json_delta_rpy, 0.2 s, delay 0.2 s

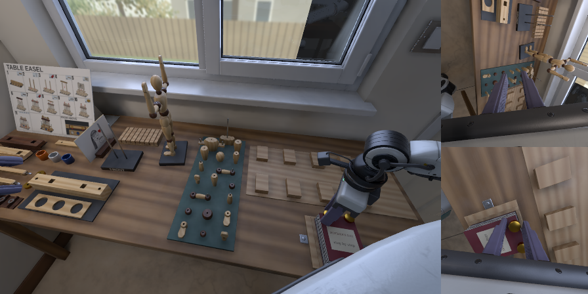R 247 -405 66, 0 0 -100, 51 -86 0, 34. L 416 195 350, 45 -46 -77, 80 -18 57, 30. Base. Camera 145 -31 569, 66 -27 -70, -38 -92 0

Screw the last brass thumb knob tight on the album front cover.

{"right": {"position": {"x": 0.0, "y": 0.0, "z": 0.1}, "rotation": {"roll": 0.0, "pitch": -0.1, "yaw": 24.6}}}
